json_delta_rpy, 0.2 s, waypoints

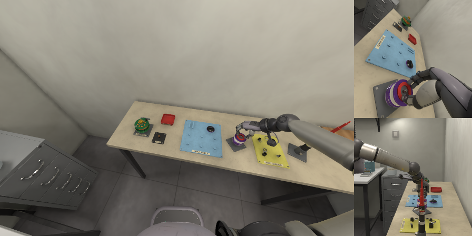R 477 -337 93, 1 0 -100, 68 74 1, 23, tips 13 22 104, 20 57 105, 5 58 106, -8 34 55. Base. Camera 129 -1 621, 66 1 -75, 2 -100 0

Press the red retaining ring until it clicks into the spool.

{"arm": {"position": {"x": -0.8, "y": 0.3, "z": -14.7}, "thumb": {"thumb_x": 0.1, "thumb_y": -0.2, "thumb_z": 0.0}, "index": {"index_x": 0.1, "index_y": -0.1, "index_z": 0.1}, "middle": {"middle_x": 0.0, "middle_y": 0.2, "middle_z": 0.1}, "ring": {"ring_x": 0.0, "ring_y": 0.2, "ring_z": -0.8}}, "base": {"forward": -0.2, "left": 0.0, "turn_left": 0.0}}
